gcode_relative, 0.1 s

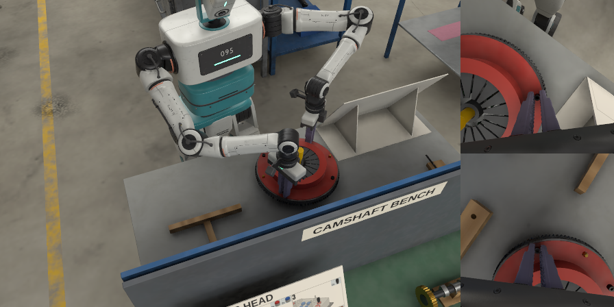R 517 3 62, 0 0 -100, -98 -18 0, 12. L 365 220 62, 0 -1 -100, -54 84 0, 12. Base. Camera 1160 -504 1203, -59 29 -75, 49 87 -5

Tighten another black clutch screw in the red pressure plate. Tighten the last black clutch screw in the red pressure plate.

T1 G91 G1 X0.0 Y0.0 Z0.0 A0.0 B0.2 C-5.2 S26.6
T2 G91 G1 X0.0 Y0.0 Z0.0 A0.1 B-0.2 C-5.7 S22.0
